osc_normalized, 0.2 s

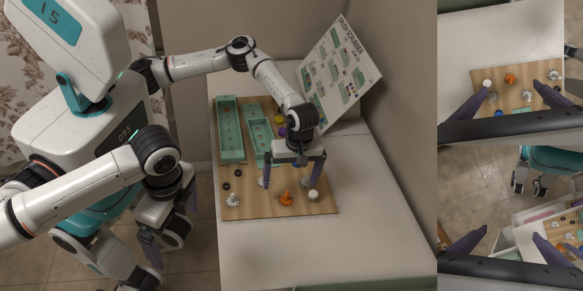R 400 -184 284, 0 0 -100, 0 100 0, 128. L 556 176 106, 0 0 -100, -88 -48 0, 128. Base. Camera 641 -458 926, -30 61 -73, 91 42 -2

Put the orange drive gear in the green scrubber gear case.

[0.000, 0.000, 0.000, 0.000, 0.000, 0.000, -1.00, -0.004, 0.001, -0.069, -0.001, -0.002, 0.015, -0.37, 0.000, 0.000, 0.000]
